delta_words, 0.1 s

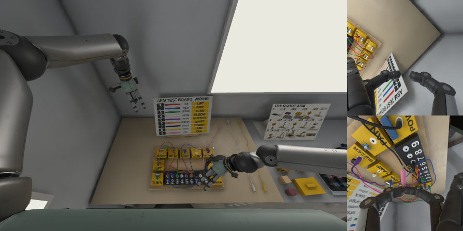R 172 657 205, -47 86 20, -40 -1 -92, 0, tips 0 -10 129, 23 103 129, 0 4 131, -23 103 129. L -239 462 526, 1 100 1, -57 0 82, 16, tips 0 18 129, 23 -103 129, 0 -16 131, -23 -103 129. Base. Head 0 49. Camera 804, 0 75 66, 100 0 0

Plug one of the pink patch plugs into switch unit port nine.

R left 2 down 44 near 8 ccw 2t500508495i500502497m500488492r500502497 L down 1 away 2 tipaway 0 close 1t500501500i500500500m500500500r500500500 B500500500 E501500
